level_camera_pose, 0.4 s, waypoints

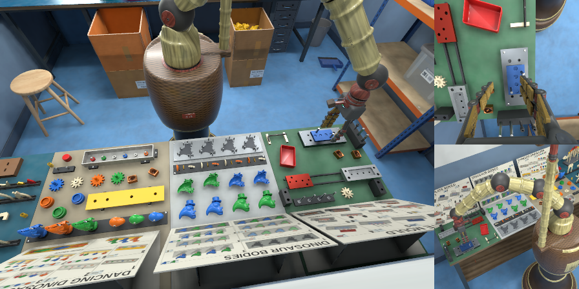R 493 704 556, -1 100 0, -10 0 100, 66. Base. Camera 800, 2 83 56, 100 -2 0
R623676389499600500490500600066 B500500500

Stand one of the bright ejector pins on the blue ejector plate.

R617674349500600500512500599026
